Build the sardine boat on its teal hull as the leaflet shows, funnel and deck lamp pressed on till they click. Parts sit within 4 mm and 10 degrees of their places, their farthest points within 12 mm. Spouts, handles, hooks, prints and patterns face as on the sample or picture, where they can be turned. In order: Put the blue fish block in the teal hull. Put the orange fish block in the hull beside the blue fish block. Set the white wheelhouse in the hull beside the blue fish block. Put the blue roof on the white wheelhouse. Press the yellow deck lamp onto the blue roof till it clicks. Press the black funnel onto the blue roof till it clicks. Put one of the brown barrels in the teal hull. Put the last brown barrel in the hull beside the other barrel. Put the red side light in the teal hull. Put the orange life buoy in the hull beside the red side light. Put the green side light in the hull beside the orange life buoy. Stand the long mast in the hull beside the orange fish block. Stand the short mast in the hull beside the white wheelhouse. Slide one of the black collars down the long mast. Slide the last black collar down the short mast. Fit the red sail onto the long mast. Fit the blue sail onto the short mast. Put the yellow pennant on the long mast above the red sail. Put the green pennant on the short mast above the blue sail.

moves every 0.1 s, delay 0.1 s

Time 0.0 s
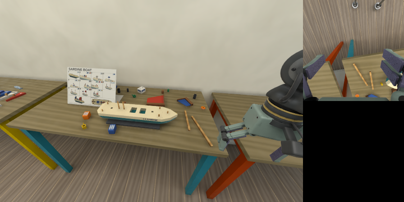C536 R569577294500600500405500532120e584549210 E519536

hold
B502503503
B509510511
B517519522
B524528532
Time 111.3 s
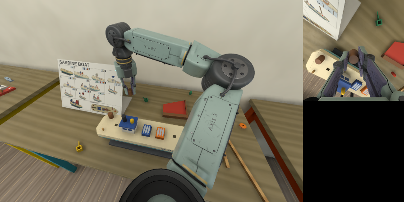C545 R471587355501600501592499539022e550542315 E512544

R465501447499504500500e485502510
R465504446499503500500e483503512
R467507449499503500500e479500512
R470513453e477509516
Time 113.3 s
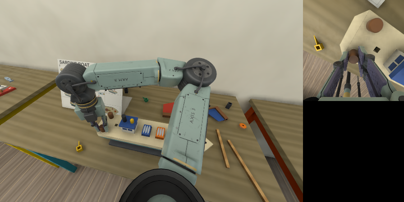C545 R446605315500600500595500532022e536549326 E512544

R500501500500500500512
hold
hold
hold
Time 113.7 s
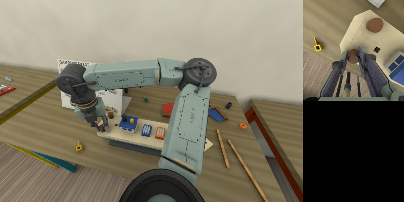C545 R446606315500600500595500532029e536549326 E512544

hold
hold
R500488501
R501476501
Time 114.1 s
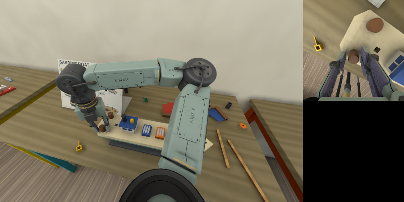C545 R446604315500600500595500532034e536548325 E512544

R507464501500503499500
R515458503500506499500
R527455505500509500500e523487483
R538457507500511500500e532492479
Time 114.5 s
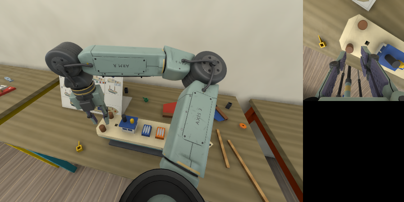C545 R450589316501600500597500526034e538543322 E512544

R546462508499513500500
R550467508499515499500
R553473509500517499500
R556478510500518499500
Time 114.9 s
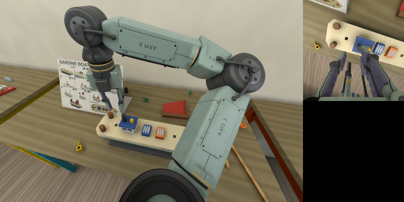C545 R473572321500600500600500503034e558539308 E512544

R559485510500518499500e538508467
R560490510499519499500
R561497511499520499500e535502455
R561502511500520499500e532500450
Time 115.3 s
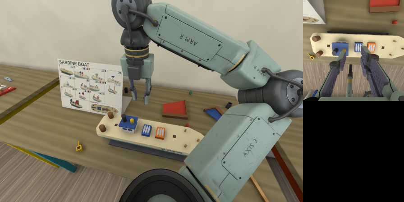C545 R494567325500600499598500479034e570542297 E512544

R560510510500520499500e529507454
R558518510500520499500e524504452
R554527510500519499500e520505455
R551533508501519499500
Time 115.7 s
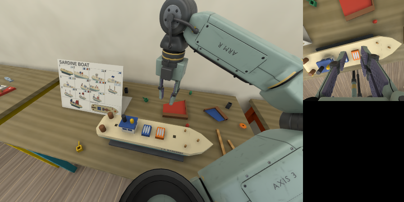C545 R519573329500600499588500452034e582544277 E512544

R546540507500518499500
R543544508500517500500e512515471
R538546507501515500500e508509472
R535547506501513499500e507512479
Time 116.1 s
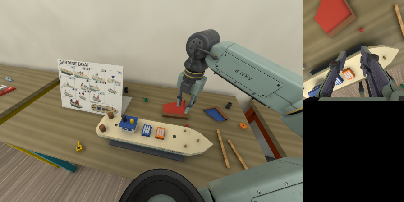C545 R540592333499600499571500429034e590551260 E512544

R530549505500511499500
R524548504500509499500
R513539502501506499500
R504528501
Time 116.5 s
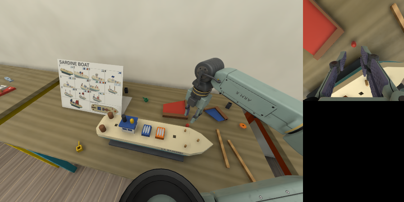C545 R550610335500600499561499421034e592557256 E512544

R500515500
R500504500500500500500
hold
hold
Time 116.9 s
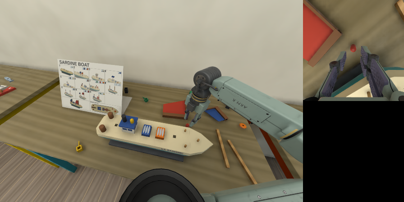C545 R551616335500600500560500420034e593561255 E512544

R500507500
R501516500
R501522500
R500524500
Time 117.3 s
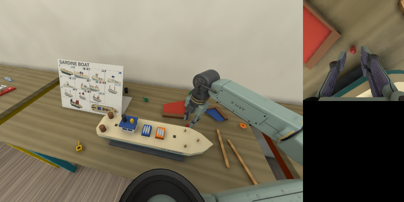C545 R551620335500600500560500420034e593562255 E512544

R499522500
R500517500
R500509500
hold
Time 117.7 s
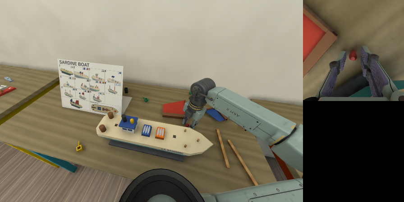C545 R551628335500600499560499420034e594566256 E512544

hold
R500500500500500500466
hold
hold
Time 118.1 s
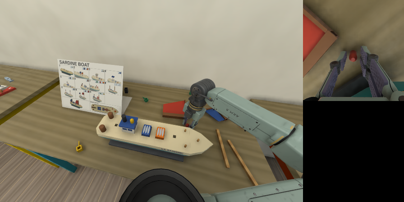C545 R551629335500600500560499420030e594566256 E512544

hold
hold
hold
hold
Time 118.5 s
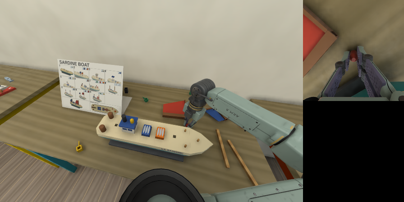C545 R551629335500600500560499420016e594566256 E512544

hold
hold
hold
R500488500
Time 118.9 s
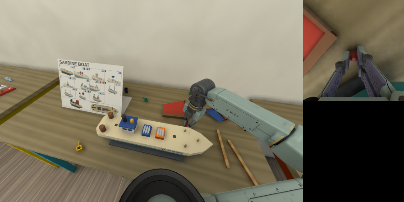C545 R551629335500600500560499420015e594566256 E512544

R500473500
R498456497501498500500
R496447493500495500500e496479495
R493441489500493500500e494477496
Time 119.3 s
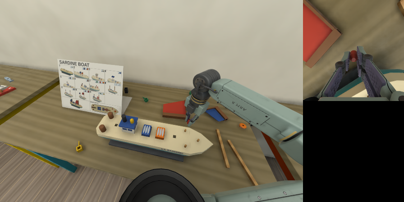C545 R550615334500600501562500421015e593561255 E512544

R491441487499492500500e494476495
R490453484499493500500
R489467482499494500500
R486483477499495500500
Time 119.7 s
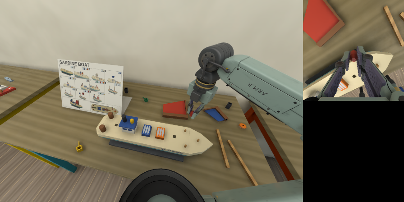C545 R546593328501600501569500428015e591552252 E512544

R483494473499496500500
R484504474500496500500
R487512479500497501500
R492519488499498501500
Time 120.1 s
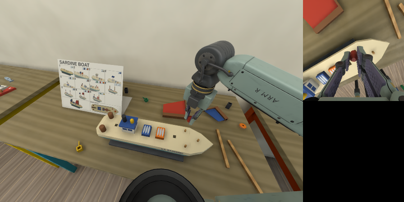C545 R540591318501600501574500433015e591550246 E512544

R496522495
R499516499
hold
hold
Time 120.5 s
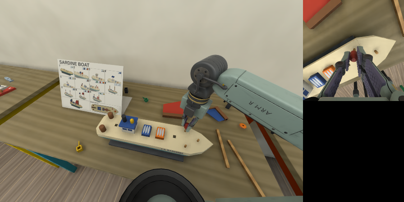C545 R539599315501600500575499433015e592554244 E512544

hold
R501505499
R502509499
R501512499
R500512500
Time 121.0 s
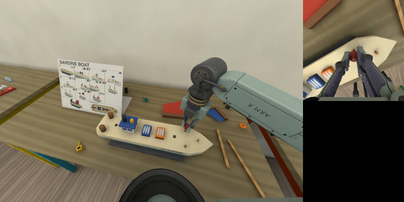C545 R539601315500600500575500433015e592555243 E512544

R500511500
R501510500
R500507500
hold
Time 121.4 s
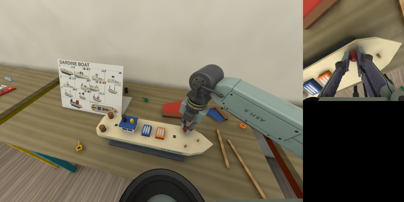C545 R539605315500600500575500433015e593557243 E512544

R500500500
hold
R500500500500500500512
R500500500
hold
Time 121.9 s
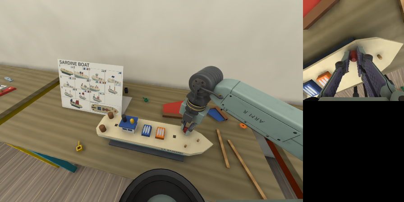C545 R539606315501600500575500433015e593557243 E512544

hold
hold
hold
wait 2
R500489500
